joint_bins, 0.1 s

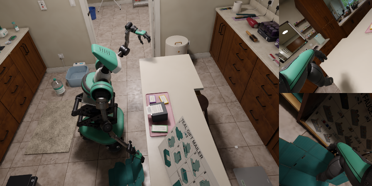R joints 21 31 -20 45 42 -11 -15, 363 -449 161, -22 -18 -96, 97 2 -22, 84, tips 15 -4 125, 21 92 125, 4 98 125, -13 98 122, -27 94 107. L joints 110 51 -15 102 81 -98 11, 560 254 1083, 36 -22 -91, -79 45 -42, 63, tips 14 -8 124, 24 -86 125, 6 -85 125, -10 -40 66, -21 -39 60. Torso joints 32. Base. Camera 483 -1425 2007, -2 73 -68, 99 -6 -8

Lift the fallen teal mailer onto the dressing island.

130 120 139 127 100 121 133 203 128 130 128 128 126 128 128 127 128 128 127 128 128 127 128 128 128 128 128 128 128 128 168 128 128 128 128 128 128 128 128 128 128 128 128 128 128 128 128 128 128 128
